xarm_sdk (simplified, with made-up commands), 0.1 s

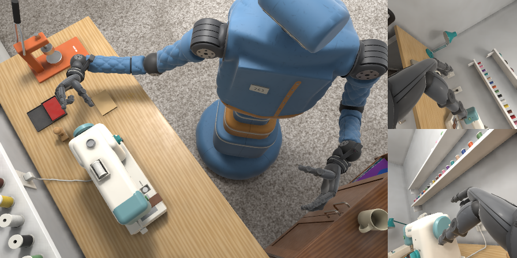R 291 -687 238, 79 61 -12, 52 -55 65, 64, tips 17 -9 123, 28 100 125, 6 43 75, -13 40 66. L 467 113 293, 26 -95 17, -97 -25 7, 96, tips 17 13 122, 29 -106 124, 6 -107 125, -18 -107 121. Camera 645 -211 1180, -33 -5 -94, -15 99 0
right.set_servo_cartesian([291.4, -687.5, 237.9, 100.5, -48.9, 119.7])
right.set_gripper_position(564)
right.move_thumb(16.7, -8.5, 123.2)
right.move_index(28.4, 100.1, 125.4)
right.move_middle(5.6, 43.3, 74.7)
right.move_ring(-13.1, 40.1, 66.4)
left.set_servo_cartesian([466.9, 112.8, 293.0, 22.0, -79.6, 82.8])
left.set_gripper_position(850)
left.move_thumb(16.8, 12.6, 122.0)
left.move_index(29.1, -105.9, 123.5)
left.move_middle(5.6, -106.9, 124.6)
left.move_ring(-18.0, -107.0, 121.0)

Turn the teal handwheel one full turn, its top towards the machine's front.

finish()
